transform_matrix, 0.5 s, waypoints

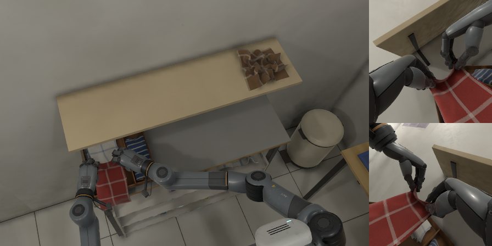R 632 314 144, 51 45 -73, 55 48 68, 0, tips 17 41 122, 24 56 124, 6 58 124, -13 52 121. L 638 398 147, 65 -22 -73, -70 22 -68, 0, tips 16 -40 125, 24 -54 126, 6 -52 127, -13 -47 121. Base. Camera 18 291 1501, 44 -19 -88, -34 -94 3
right matrix: -0.658 0.551 0.513 0.632 0.753 0.483 0.447 0.314 -0.002 0.681 -0.733 0.144; gripper: 0.000; thumb: 0.017 0.041 0.122; index: 0.024 0.056 0.124; middle: 0.006 0.058 0.124; ring: -0.013 0.052 0.121
left matrix: -0.309 -0.698 0.646 0.638 -0.951 0.217 -0.221 0.398 0.014 -0.683 -0.730 0.147; gripper: 0.000; thumb: 0.016 -0.040 0.125; index: 0.024 -0.054 0.126; middle: 0.006 -0.052 0.127; ring: -0.013 -0.047 0.121
base: 0.000 0.000 0.000

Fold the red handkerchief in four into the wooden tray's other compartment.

right matrix: -0.658 0.534 0.531 0.663 0.753 0.466 0.465 0.313 0.001 0.705 -0.709 0.162; thumb: 0.019 0.056 0.116; index: 0.023 0.047 0.120; middle: 0.006 0.054 0.122; ring: -0.014 0.053 0.121
left matrix: -0.316 -0.668 0.673 0.668 -0.948 0.212 -0.235 0.397 0.015 -0.713 -0.701 0.167; thumb: 0.019 -0.066 0.115; index: 0.023 -0.039 0.120; middle: 0.006 -0.042 0.122; ring: -0.012 -0.047 0.121
